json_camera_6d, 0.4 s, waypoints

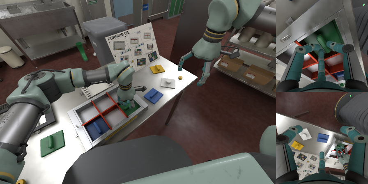R 252 -84 493, 0 65 76, -87 38 -32, 111, tips 0 -65 146, 54 31 146, -54 31 146. L -58 69 640, 0 64 77, 62 60 -50, 17, tips 0 23 147, 9 -9 144, -10 -9 144. Base. Head -12 50. Camera 590, 0 -64 -77
{"right": {"position": [0.252, -0.084, 0.493], "rotation": [0.494, 0.661, -0.565, -0.870, 0.376, -0.319], "gripper": 0.111, "thumb": [0.000, -0.065, 0.146], "index": [0.054, 0.031, 0.146], "middle": [-0.054, 0.031, 0.146]}, "left": {"position": [-0.058, 0.069, 0.640], "rotation": [0.782, -0.480, 0.398, 0.623, 0.597, -0.504], "gripper": 0.017, "thumb": [0.000, 0.023, 0.147], "index": [0.009, -0.009, 0.144], "middle": [-0.010, -0.009, 0.144]}, "base": [0.000, 0.000, 0.000], "head": [-0.202, 0.868]}

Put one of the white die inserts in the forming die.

{"right": {"position": [0.240, -0.095, 0.606], "rotation": [0.766, 0.491, -0.416, -0.643, 0.586, -0.493], "gripper": 0.081, "thumb": [0.000, -0.054, 0.146], "index": [0.038, 0.022, 0.147], "middle": [-0.038, 0.022, 0.147]}, "left": {"position": [-0.116, 0.059, 0.596], "rotation": [0.731, -0.524, 0.437, 0.683, 0.559, -0.471], "gripper": 0.047, "thumb": [0.000, 0.032, 0.146], "index": [0.027, -0.016, 0.147], "middle": [-0.027, -0.016, 0.146]}, "base": [0.000, 0.000, 0.000], "head": [-0.201, 0.868]}
